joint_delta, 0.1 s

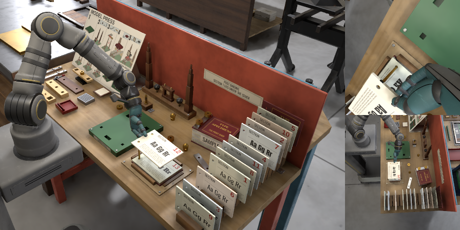R joints -36 37 -52 120 -28 42 -70, 350 -227 978, -17 -98 -11, -5 13 -99, 0, tips 13 34 103, 17 44 105, 4 44 105. Torso joints 593. Base. Camera -235 -948 1765, 56 57 -60, 72 -69 3

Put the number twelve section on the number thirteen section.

R502505502501500495502500t503530482i499480489m501488493
